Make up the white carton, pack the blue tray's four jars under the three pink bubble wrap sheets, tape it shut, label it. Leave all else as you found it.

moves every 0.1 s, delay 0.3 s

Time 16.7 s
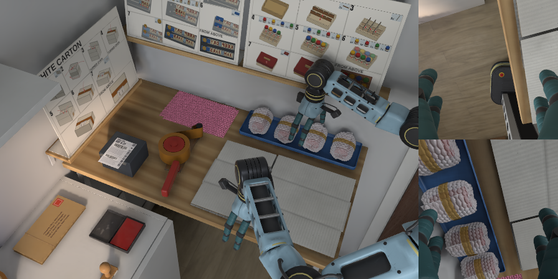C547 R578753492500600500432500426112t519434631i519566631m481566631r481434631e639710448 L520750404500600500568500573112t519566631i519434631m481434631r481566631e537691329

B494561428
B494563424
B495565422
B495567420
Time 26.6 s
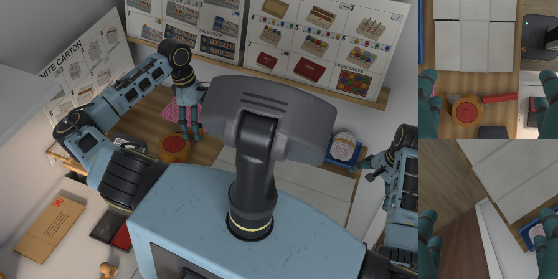C547 R608738428488598518451478585112t519434631i519566631m481566631r481434631e593707348 L492716465529595488460500408112t519566631i519434631m481434631r481566631e424681418

R484468481487533526500e532481485
R485473480486528523500e527482486
R487479481486523519500e521485488
R490484484489516515500e515489491
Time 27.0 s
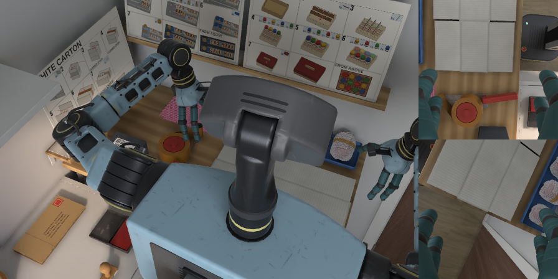C547 R603725427471592525503475597112t519434631i519566631m481566631r481434631e606702342 L492716465529595488460500408112t519566631i519434631m481434631r481566631e424681418

R493490488492510510500e509493495
hold
hold
hold
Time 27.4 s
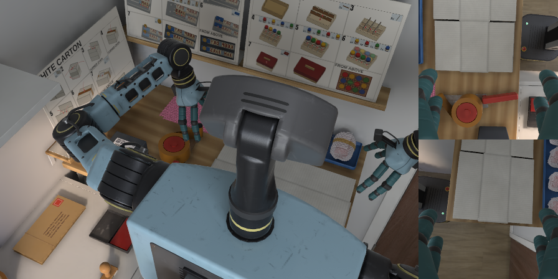C547 R598717420457588522536495593112t519434631i519566631m481566631r481434631e614697338 L492716465529595488460500408112t519566631i519434631m481434631r481566631e424681418

hold
hold
R500499498
R500499497
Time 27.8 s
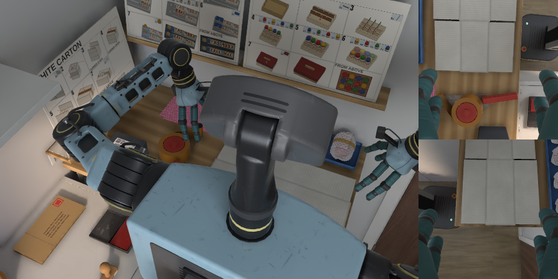C547 R597715419454587520540500592112t519434631i519566631m481566631r481434631e616696337 L492716465529595488460500408112t519566631i519434631m481434631r481566631e424681418

hold
R500499497
hold
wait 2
R500501499 L500501498
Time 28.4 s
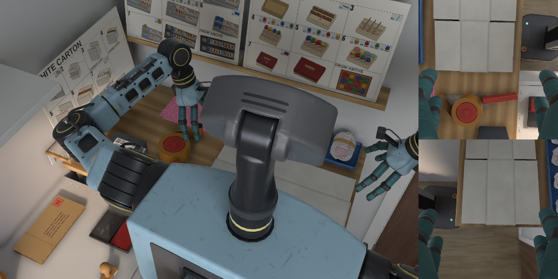C547 R597715419454587520540500592112t519434631i519566631m481566631r481434631e616696336 L492716465529595488460500408112t519566631i519434631m481434631r481566631e424681418

R500507499e500506501 L500507498e503509501
R500515499e500515501 L500515498e503517501
R500523498e500523501 L500523499e503525501
R500530499e499527500 L500530499e502527501
R500531499e499527500 L500531499e502528500
R500529499e499526500 L499528498e501526500
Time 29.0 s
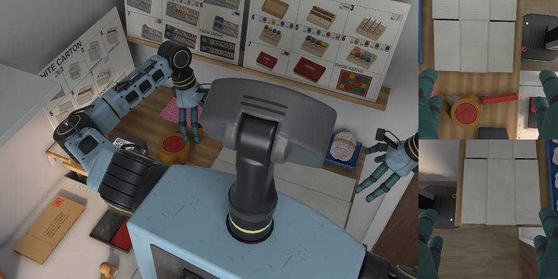C547 R597718419454587520540500592112t519434631i519566631m481566631r481434631e616698336 L492718465529595488460500408112t519566631i519434631m481434631r481566631e424683418

R500525498e500525501 L499524498e502525501
R500523498e500525501 L499523498e502525502
R500523498e500525502 L500524499e503526502
R500524499e500525502 L500525499e503527502
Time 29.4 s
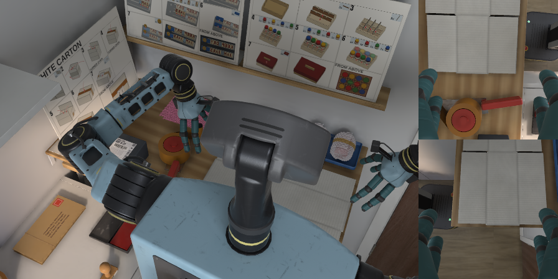C547 R597728419454587520540500592112t519434631i519566631m481566631r481434631e615707336 L492729465529595488460500408112t519566631i519434631m481434631r481566631e424693418

R500525499e500525501 L500525499e503527502
R500524499e500525502 L500523498e502526502
R500518498e501522503 L500517498e502523503
L500509498
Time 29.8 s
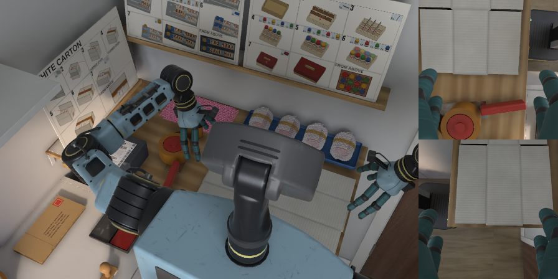C547 R597737419454587520540500592112t519434631i519566631m481566631r481434631e615716336 L492737465529595488460500408112t519566631i519434631m481434631r481566631e424701418

hold
hold
hold
hold
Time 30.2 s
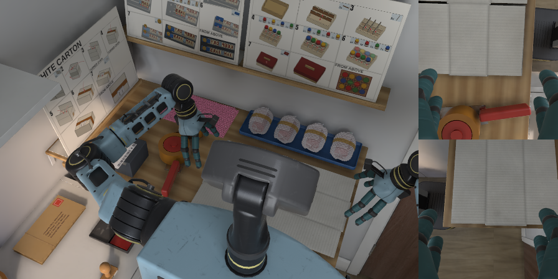C547 R597743419454587520540500592112t519434631i519566631m481566631r481434631e616724336 L492744465528595488460500408112t519566631i519434631m481434631r481566631e424709418

L500500499
Rt500506500i500494500m500494500r500506500 Lt500494500i500506500m500506500r500494500
R501501501t500512500i500488500m500488500r500512500 L501500501t500488500i500512500m500512500r500488500
R502501503t500512500i500488500 L502501503t500488500i500512500m500512500r500488500
R503502506t500511500i500489500m500489500r500511500 L503502506t500489500i500511500m500511500r500489500
